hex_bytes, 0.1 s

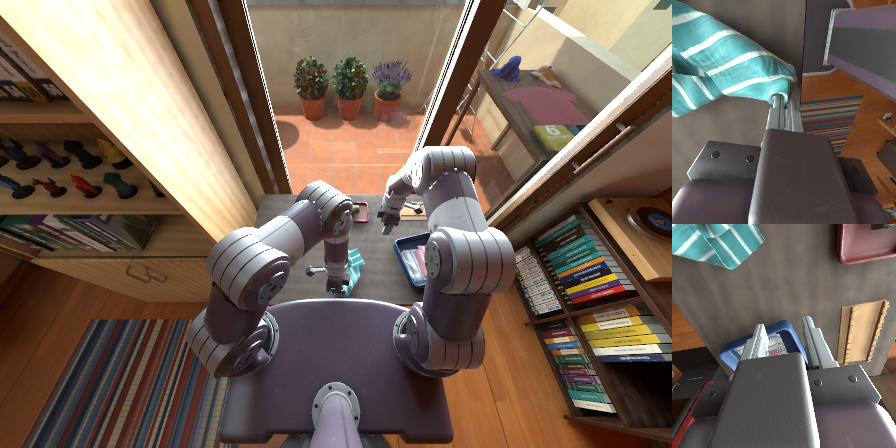R 189 732 457, 0 100 0, 0 0 100, 46. L 1 831 240, 0 99 -17, -21 -16 -96, 3. Base. Head 0 57. Camera 891, 0 84 54, 100 0 0

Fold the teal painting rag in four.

80080080080080080081E8008008008008008008AE800800800800800
